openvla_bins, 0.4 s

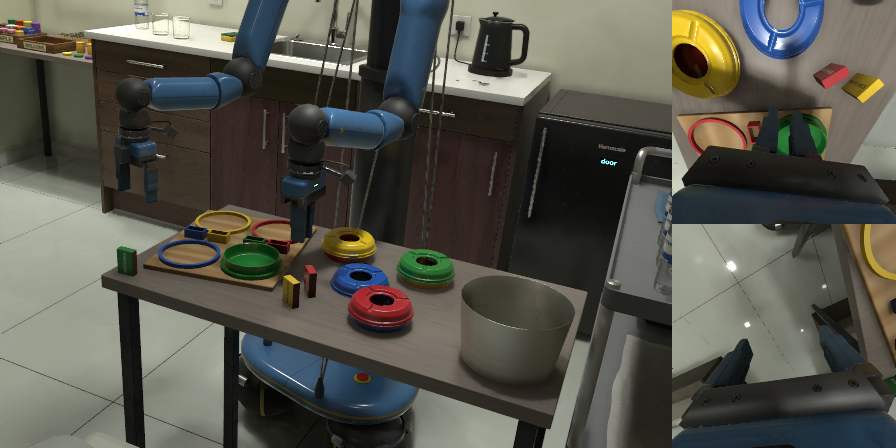R -457 -76 1624, -7 92 38, 76 30 -58, 94. L -69 19 1406, -7 92 38, -46 31 -83, 19. Base. Camera 653, 7 -92 -38

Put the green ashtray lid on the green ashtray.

128 128 128 128 128 128 255 200 131 131 131 105 118 21 128 128 128
